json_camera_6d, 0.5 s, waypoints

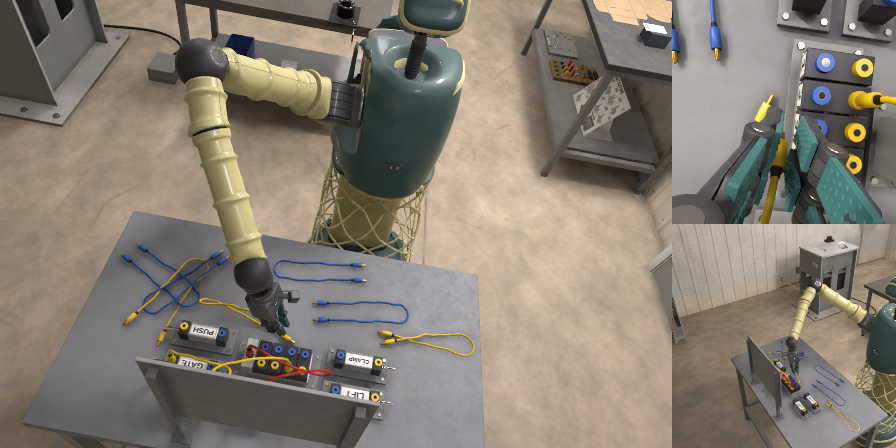R -153 263 1262, 15 67 73, -31 73 -61, 13. Base. Camera 1299, 11 -60 -79
{"arm": {"position": [-0.153, 0.263, 1.262], "rotation": [0.940, 0.134, -0.314, -0.307, 0.733, -0.607], "gripper": 0.013}, "base": [0.000, 0.000, 0.000]}

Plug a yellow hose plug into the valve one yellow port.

{"arm": {"position": [-0.089, 0.288, 1.224], "rotation": [0.942, -0.088, 0.325, 0.268, 0.780, -0.566], "gripper": 0.007}, "base": [0.000, 0.000, 0.000]}
